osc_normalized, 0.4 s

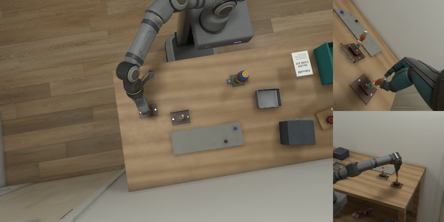R 457 -395 133, 0 0 -100, 99 12 0, 9, tips 12 24 105, 14 54 106, 6 38 58. Base. Camera 579 -324 1011, -11 2 -99, 16 99 0

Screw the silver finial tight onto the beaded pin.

[0.000, 0.000, 0.000, 0.000, 0.000, 0.000, 1.00, -0.021, 0.056, -0.005, 0.026, -0.052, -0.009, 0.000, 0.000, 0.000, 0.000, 0.000, 0.000]
